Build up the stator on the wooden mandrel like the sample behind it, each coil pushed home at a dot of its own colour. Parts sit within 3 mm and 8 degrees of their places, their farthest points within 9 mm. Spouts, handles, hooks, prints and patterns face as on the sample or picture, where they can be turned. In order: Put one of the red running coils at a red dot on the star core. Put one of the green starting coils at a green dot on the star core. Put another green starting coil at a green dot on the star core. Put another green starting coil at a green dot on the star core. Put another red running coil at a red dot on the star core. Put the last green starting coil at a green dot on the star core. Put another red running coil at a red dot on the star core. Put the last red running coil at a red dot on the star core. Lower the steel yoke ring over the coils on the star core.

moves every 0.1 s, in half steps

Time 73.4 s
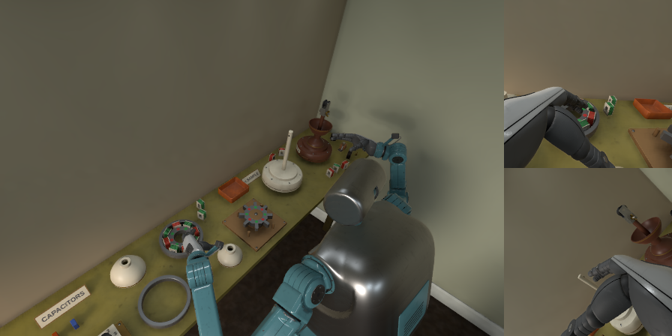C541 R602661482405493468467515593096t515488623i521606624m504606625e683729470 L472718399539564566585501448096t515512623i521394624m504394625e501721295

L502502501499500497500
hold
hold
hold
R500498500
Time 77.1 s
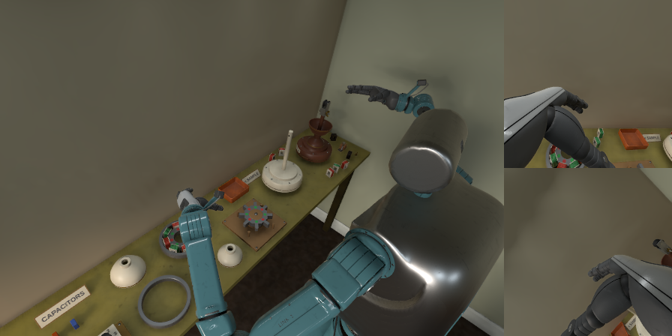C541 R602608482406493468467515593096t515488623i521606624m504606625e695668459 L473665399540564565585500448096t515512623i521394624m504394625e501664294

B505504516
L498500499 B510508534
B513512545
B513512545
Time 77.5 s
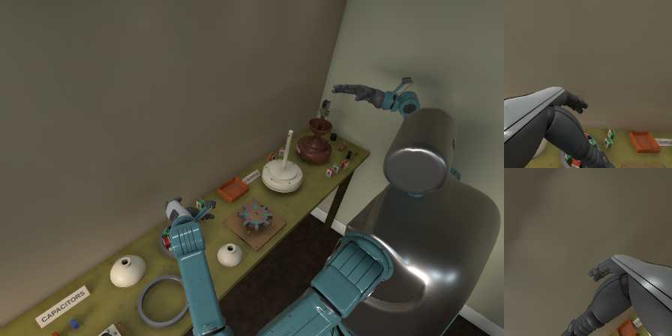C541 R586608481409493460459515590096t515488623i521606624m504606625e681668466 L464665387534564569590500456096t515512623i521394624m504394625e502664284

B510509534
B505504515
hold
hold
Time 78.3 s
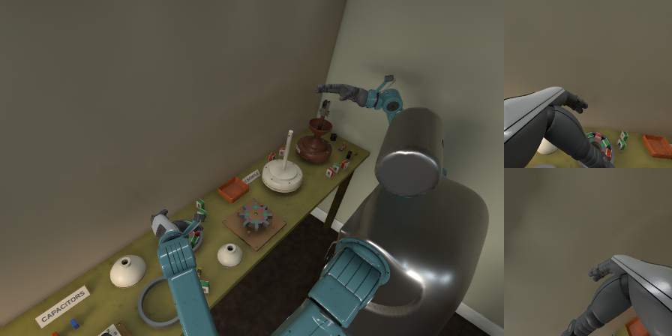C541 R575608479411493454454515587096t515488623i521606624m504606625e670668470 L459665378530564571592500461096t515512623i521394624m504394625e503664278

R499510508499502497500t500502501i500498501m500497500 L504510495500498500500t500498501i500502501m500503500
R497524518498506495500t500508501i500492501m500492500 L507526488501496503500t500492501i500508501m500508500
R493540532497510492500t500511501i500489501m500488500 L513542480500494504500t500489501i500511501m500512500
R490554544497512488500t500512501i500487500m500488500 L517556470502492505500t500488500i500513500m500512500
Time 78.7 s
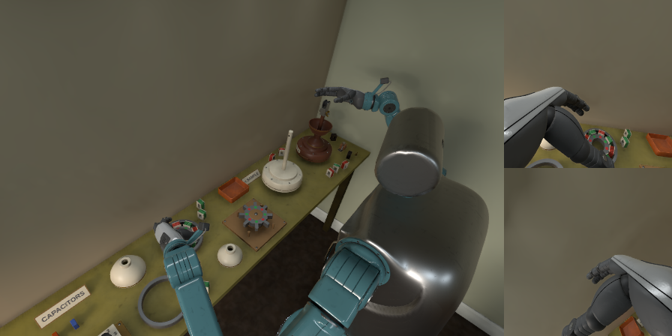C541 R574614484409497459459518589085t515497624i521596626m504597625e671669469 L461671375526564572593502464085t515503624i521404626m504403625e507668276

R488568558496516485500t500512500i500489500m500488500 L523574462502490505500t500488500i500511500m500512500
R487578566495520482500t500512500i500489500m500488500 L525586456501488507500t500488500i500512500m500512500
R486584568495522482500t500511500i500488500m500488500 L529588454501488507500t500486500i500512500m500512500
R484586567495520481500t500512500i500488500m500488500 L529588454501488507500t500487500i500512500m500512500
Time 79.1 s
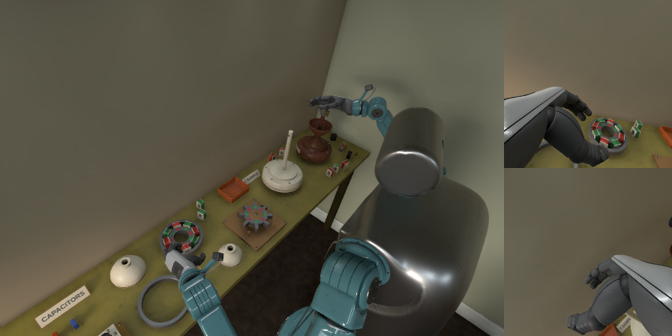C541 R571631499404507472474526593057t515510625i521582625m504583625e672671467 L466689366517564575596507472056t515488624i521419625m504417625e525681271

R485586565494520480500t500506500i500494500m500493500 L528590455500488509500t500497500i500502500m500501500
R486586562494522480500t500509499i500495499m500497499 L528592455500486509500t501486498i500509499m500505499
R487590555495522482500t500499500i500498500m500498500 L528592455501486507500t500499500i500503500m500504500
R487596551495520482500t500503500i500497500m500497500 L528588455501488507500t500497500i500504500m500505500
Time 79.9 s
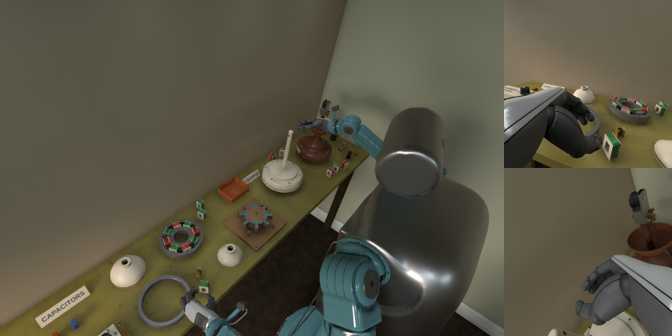C541 R565673521406533499511536593026t516529623i521568624m504572624e666679465 L475721350498563577598517488031t516474623i521429625m504426625e557687268

R490602539493520482500 L506518492
R488602538495520482500 Li500498500
R489602541495522481500i500501500e457524494 Lt500501500
R489602541495522481500t500499500
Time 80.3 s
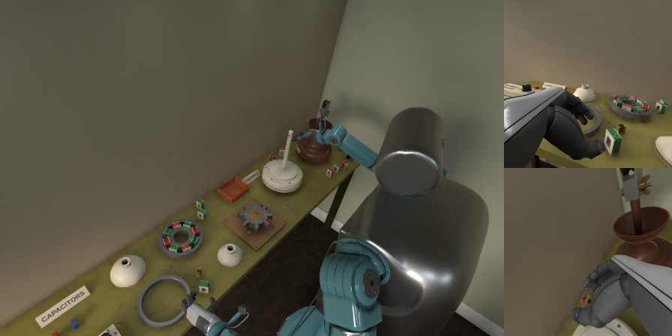C541 R563695530412546511530537588039t515520624i521574626m504574625e657685463 L476722349498563578598518489040t515481624i521426625m504426625e557686266

R490602539495520481500
R488600538495520482500
R489588535494520484500
R492574529496516485500
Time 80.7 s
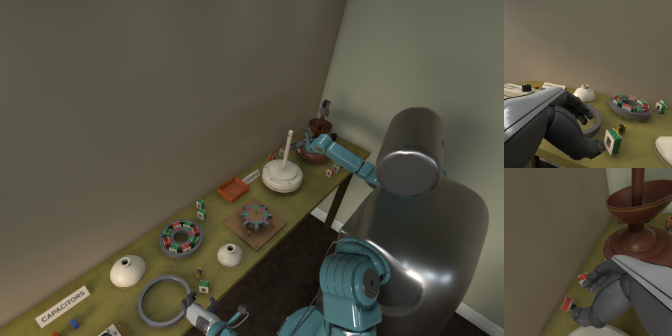C541 R561716538420557520546536581039t515520624i521574626m504574625e645689462 L475722349498563577598518488040t515481624i521426625m504426625e557686267

R495554522498512488500
R496536514499508493500
R497520507
hold
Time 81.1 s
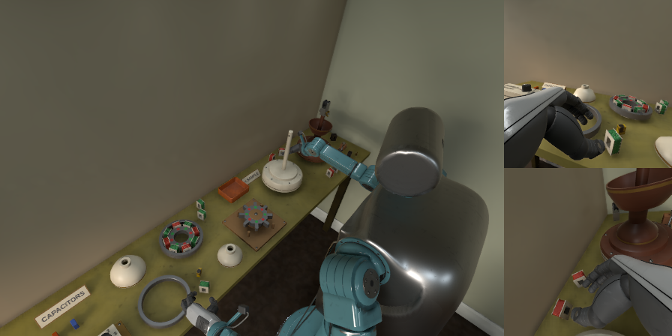C541 R560723541424560523551534579039t515520624i521574626m504574625e638690461 L475722349498563578598518488040t515481624i521426625m504426625e557686267

hold
hold
R493506501 L499506508
R483514504 L498514519
R468524508e467494505 L497526532500502500500
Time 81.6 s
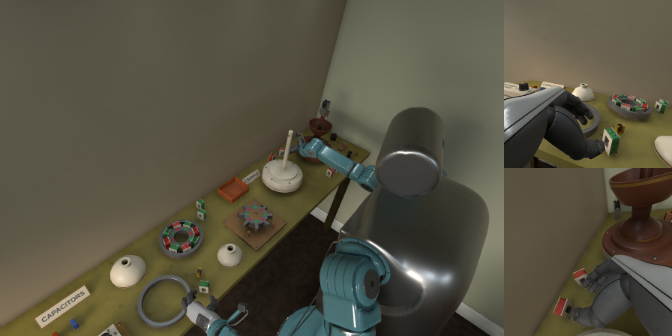C541 R558725542424560523551534579039t515520624i521574626m504574625e636690461 L475724352498563578598518488040t515481624i521426625m504426625e557688268

R458530510 L499534539
R458530512 L500534541498502499500
R461528509 L499530539
R468524508 L499526532
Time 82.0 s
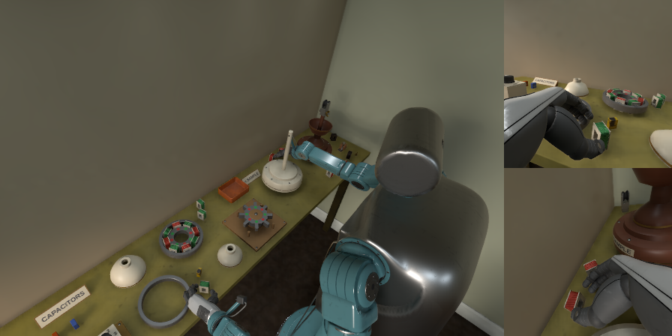C541 R549731544424560523551534579039t515520624i521574626m504574625e626688462 L475731360499564577598517487040t515481624i521426625m504426625e556694276

R475520507 L500520526
R482514507 L501516518
R487510505 L502510512
L499506506
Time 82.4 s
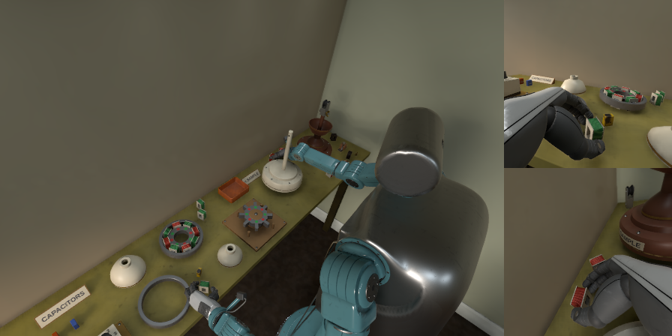C541 R546734545424560523551534579039t515520624i521574626m504574625e620686462 L475734364499564577598517487040t515481624i521426625m504426625e555697280

hold
L500500500
hold
R500500500
Rt500505500i500494500m500495500 Lt500495500i500504500m500505500
hold
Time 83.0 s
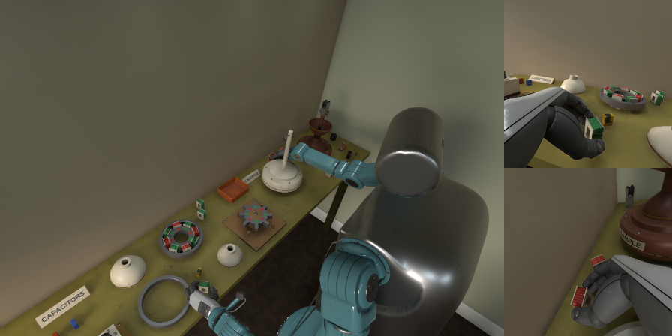C541 R546734545424560523551534579036t515521624i521572626m504572625e619686462 L475734364499564577598517487036t515479624i521427625m504428625e555698280

Ri500494500 Li500504500
Rt500499500i500494500m500501500 Lt500496500i500504500m500505500
Ri500494500m500501500 Lt500496500i500504500m500505500
Ri500494500 Lt500499500i500499500
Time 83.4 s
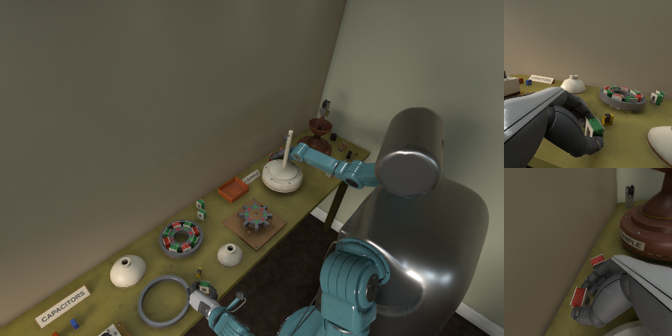C541 R546734545424560523551534579033t515520624i521566626m504572625e619686462 L475734364499564577598517487029t515475625i521431625m504433625e555697280

Rt500510498i500495498m500496499 Li500501500m499500500
Rt501520496i500492497m500493498 Lt500490498i500506499m500502499
Rt502527493i499487495m500491498 Lt501481495i500512497m500505498
Rm500493498 Lt502476492i499515496m501508497
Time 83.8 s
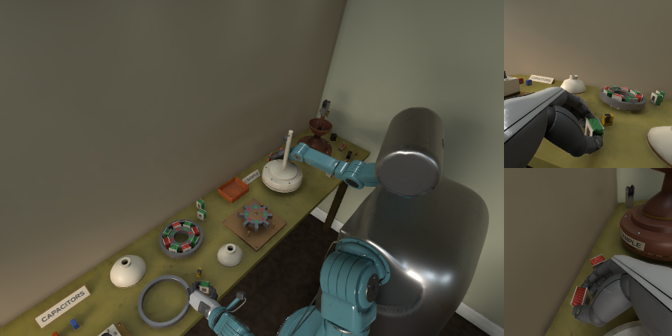C541 R546734545424560523551534579028t515525624i521565625m504570625e619686462 L475734364499564577598517487026t515474624i521432625m504433625e555697280

R500500500i499484495m500491498
R500498500 Lt502477493i499515496m500509497
R500492500 L500496500t502478493
R500482500 L500488500
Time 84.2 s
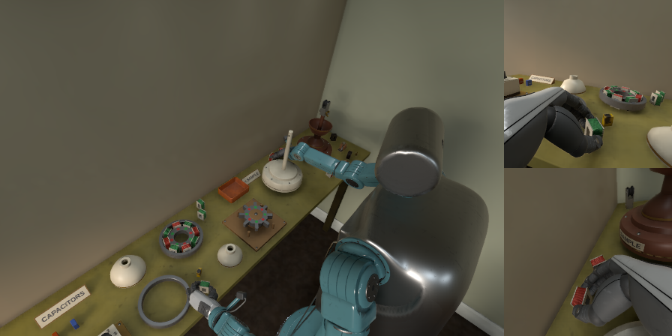C541 R546733545424560523551534579028t515525624i521565625m504570626e619686462 L475734364499564577598517487026t515473624i521432625m504433625e555698280

R501468498 L500478500
R505454498500498500500 L500466500
R513444495500494500500 L500460500
R525438487499488502500 L500458500
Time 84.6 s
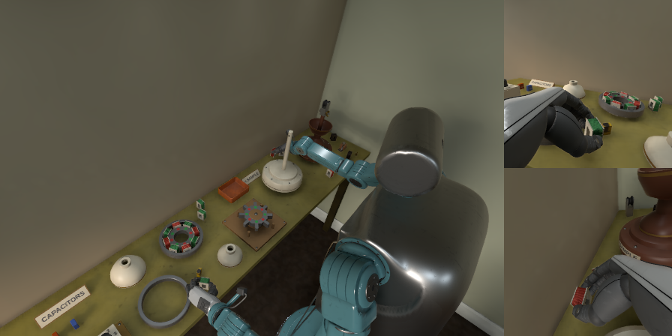C541 R547723544423560521549534580028t515525624i521565625m504570626e624686463 L475727364499564577598517487026t515473624i521432625m504433625e557698281

R540438474499480502500e580502513 L500464500
R553436464501474503500e599496512 L500474500
R560442452501468503500e611492506 L500484500
R561448439501464503500e615484502
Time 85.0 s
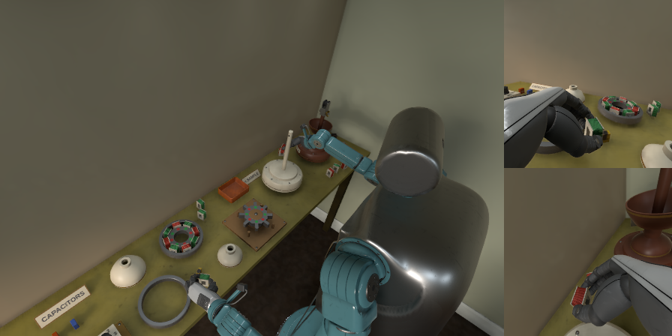C541 R559710535420559506532534588028t515525624i521565625m504570626e643686465 L475721364499564577598517487026t515473624i521432625m504433625e557698281

R557458429499462502500
R549468421498462504500
R539480415500462504500
R527490407501462503500
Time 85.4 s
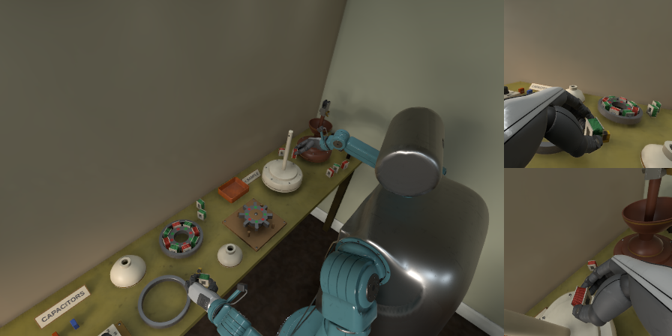C541 R568704517420558485507534594028t515525624i521565625m504570626e665681463 L475722364499564577598517487026t515473624i521432625m504433625e557698281

R513500403499462502500
R499508402499464502500
R486512402500464500500
R471514405500462500500
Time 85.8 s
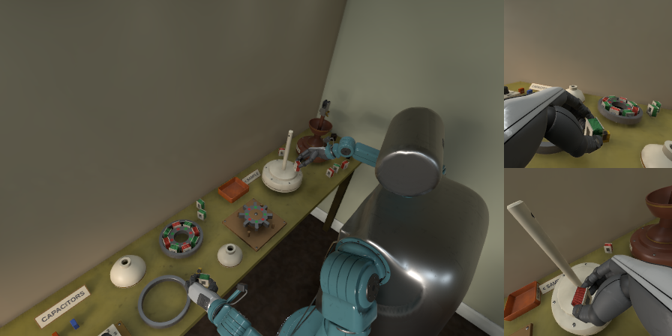C541 R568705495427558465482533592028t515525624i521565625m504570626e674678460 L475722364499564577598517487026t515473624i521432625m504433625e557698281

R458516410500462500500
R449518417501462498500
R442522423501464498500
R436526427501464498500
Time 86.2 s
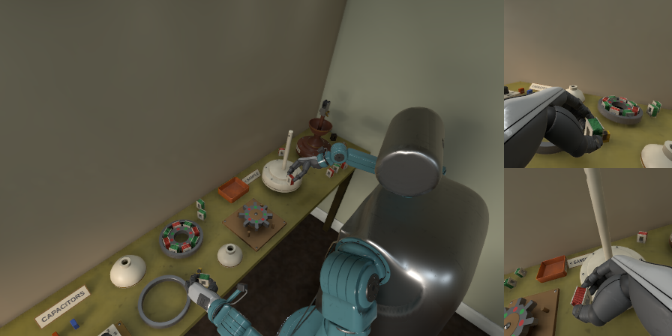C541 R557710477439559447458533584028t515525624i521565625m504570626e668682461 L475722364499564577598517487026t515473624i521432625m504433625e557698281

R432532431501464498500
R428538434501464498500
R430540441501466498500
R438538451501470498500
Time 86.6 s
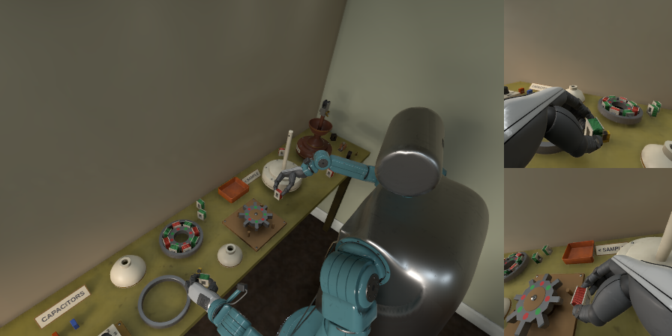C541 R543718463456560433438534571028t515525624i521565625m504570626e653688461 L475722364499564577598517487026t515473624i521432625m504433625e557698281

R452532464501478498500
R467524475501486498500
R480516485501492498500
hold
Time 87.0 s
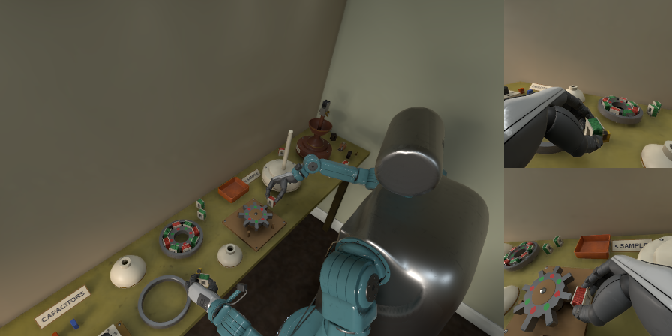C541 R537723458464561429432534565028t515525624i521565625m504570626e643690460 L475722364499564577598517487026t515473624i521432625m504433625e557698281

hold
hold
R500500500
hold
R497506497503500503500
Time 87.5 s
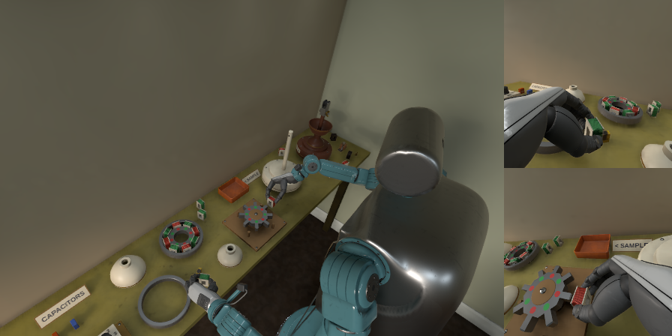C541 R537723458463561430432534565028t515525624i521565625m504570626e643690460 L475722364499564577598517487026t515473624i521432625m504433625e557698281

R493510495506500507500
R489514491508502508500m501491497
R486516487508502508500
R487510486
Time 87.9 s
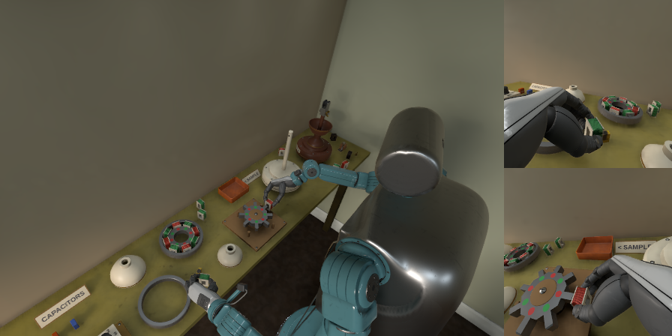C541 R534726456459562433431527567028t515525624i521565625m504570626e643693458 L475722364499564577598517487026t515473624i521432625m504433625e557698281

R488504486
R487500486 Lt501478493
R485500485
R485500485
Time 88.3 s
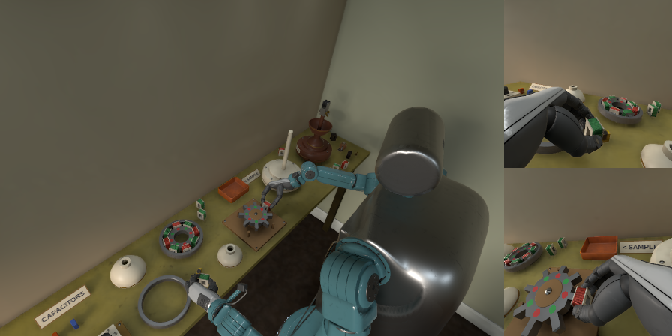C541 R532726453459562433431527567028t515524624i521565625m504569625e641694456 L475721364499564577598517487025t515473624i521432625m504433625e557698281

R484500482
R482500481
R481502479
R482502481
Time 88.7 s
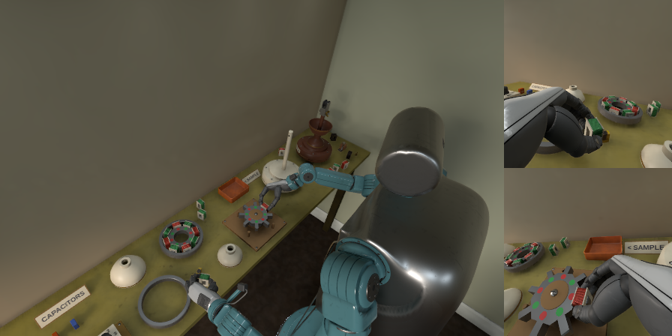C541 R529726451459563434431526568028t514524624i521564625m505568625e638695455 L475721364499564577598517487025t515473624i521432625m504433625e557698281

R486500483
Rt505524493i499486495m500493497
Rt504524493m500494498
hold
hold
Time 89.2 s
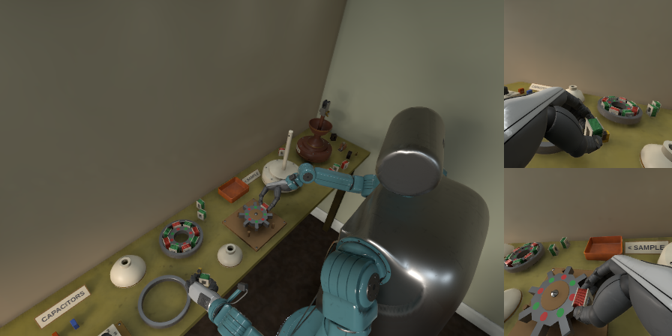C541 R529726451459563434431527568028t513523624i520564625m504568624e638695455 L475721364499564577598517487025t515473624i521432625m504433625e557698281

R489502484t503518496i500489497m500495499 L505498504500506500500
R490502487t501506499i500496499m500498500 L512496514500510500500
R492502488t500499500i500501500m500501500 L520492524501518498500
R493502491t501499500i500501500 L528488532501524498500
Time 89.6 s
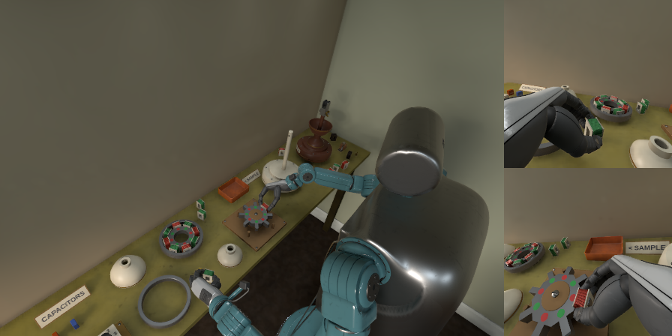C541 R528726450459563434431526567030t512522624i520565625m504569625e637695455 L479720368507564577596517477025t515473624i521432625m504433625e555697279

R499498497500500500500t501499500i500502500m500502500 L538484543500530500500
R506494502t501498500i500502500m500503500 L546480550500536500500
R510486511t501496500i500504500m500505500 L549478554500538500500
R514478517i500504500m500503500 L547480553500538500500
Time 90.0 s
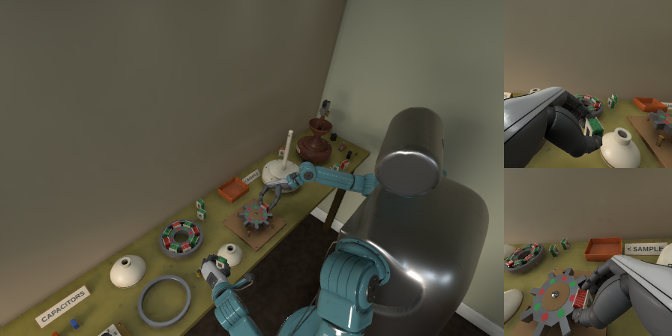C541 R530724451459563434431526567037t513519624i520568625m504573625e638695456 L489716378526564572587517454025t515473624i521432625m504433625e544693275

R515468520502502501500t501499500i501506500e515484520 L549480554500538500500
R511460516506502501500t502501500i501505500 L549480554501538498500
R501454507513500501500m500501500 L542482549501532498500e452502525
R488454497518500503500i501502500 L535484539500528500500e464504528
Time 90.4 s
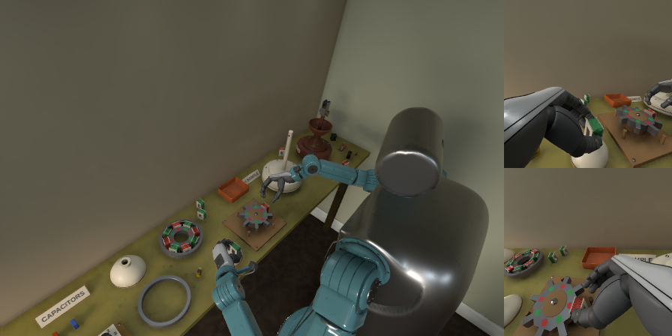C541 R531715454458567438431521570040t514519624i520574625m504574625e640692459 L499712389544564564573516434025t515473624i521432625m504433625e532691279

R473460486526500505500 L527488529500520500500e473504521
R464464478533500505500 L517492521500514500500
R463468475531502505500 L509496510
R468474479527502503500
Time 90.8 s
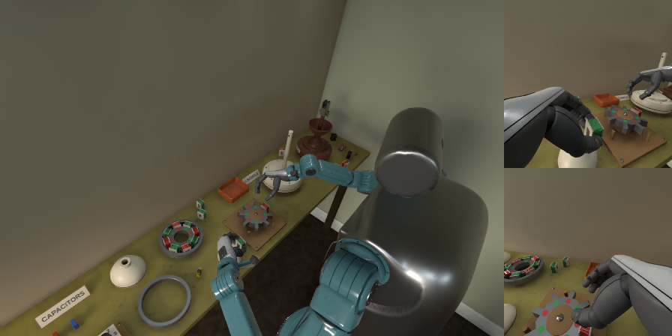C541 R524708451455577454432503573040t514519624i521574625m504574625e634693458 L503711393549564559567517427025t515473624i521432625m504433625e527692282

R476480485521500502500
R485488489514500502500
R492494494
hold
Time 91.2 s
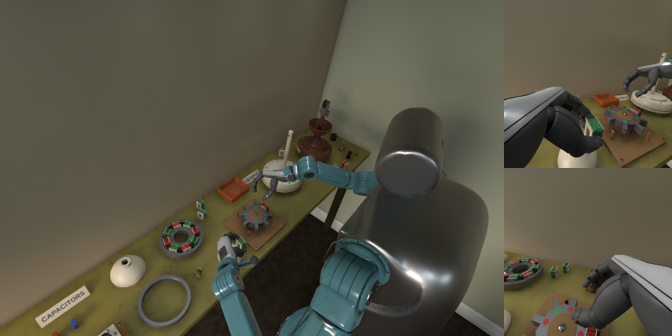C541 R521706449454580461432496573040t514519624i521574625m504574625e629693457 L503711392549564560567517428025t515473624i521432625m504433625e528692282

hold
hold
B503501500
B514505500
B528509500
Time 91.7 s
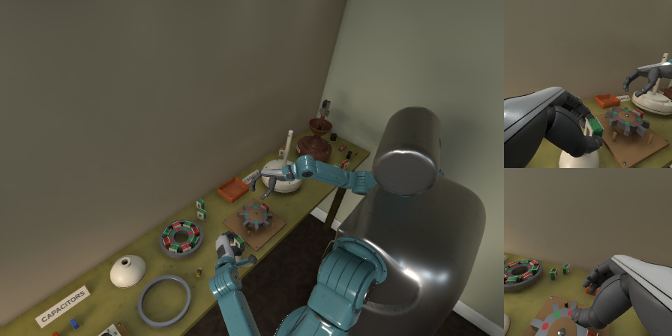C541 R518706450454580461432496573040t514519624i521574625m504574625e627693458 L500710394548564560567517428025t515473624i521432625m504433625e525692283

R495504502500500500500 B541514500
B550517500
B553518500
B551517500
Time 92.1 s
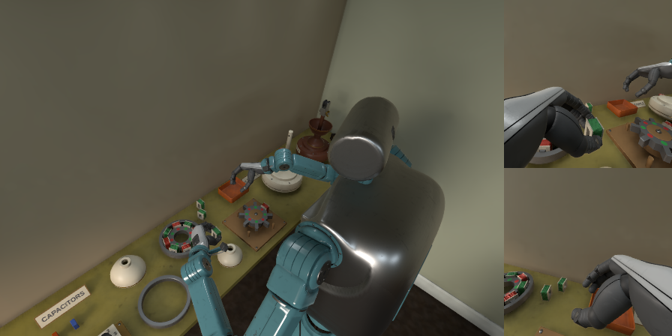C541 R496706460454580461432496573040t514519624i521574625m504574625e607693467 L478711404549564560567516428025t515473624i521432625m504433625e506692292

B545515500
B535511500
B521506500
hold
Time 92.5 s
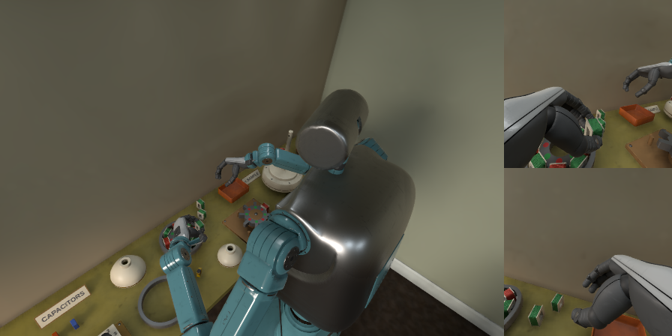C541 R483706467454580461432496573040t514519624i521574625m504574625e592693474 L465711410549564559567516427025t515473624i521432625m504433625e490692299

hold
Lt503478493i499515495
hold
hold
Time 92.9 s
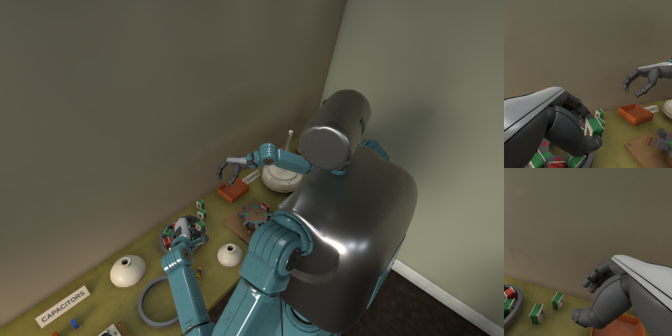C541 R484706466454580461432496573040t514519624i521574625m504574625e592693474 L466711409549564560567516428025t515473624i520432625m504434625e491692299

L500500500
hold
hold
L506502507500504500500
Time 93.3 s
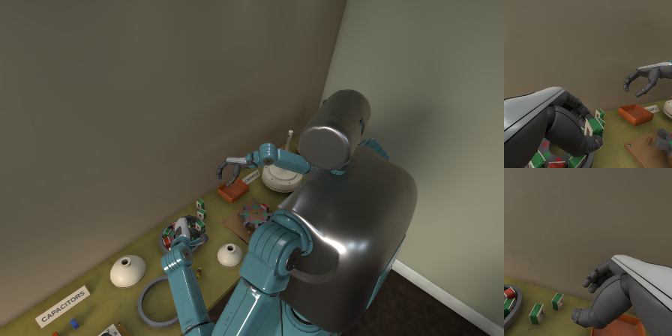C541 R484706466454580461432496573040t514519624i521574625m504574625e592693474 L466711410549564559567517427025t515473624i520432625m504434625e491692299

L513504514500510500500
L524508526500518500500
L531512535500524500500
L539514545500530500500
